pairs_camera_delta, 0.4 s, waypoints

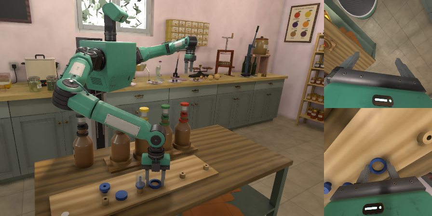R -29 305 874, -4 95 30, 100 3 4, 50. L 197 -275 1571, -4 95 30, 41 -25 87, 110. Base. Camera 578, 4 -95 -30

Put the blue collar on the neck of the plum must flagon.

R: position x=+1 y=-9 z=-2 rotation rx=+0.0 ry=-0.1 rz=+0.3 grip=-10 | L: position x=+1 y=+0 z=+0 | base forward=+0 left=+0 turn_left=+0.1
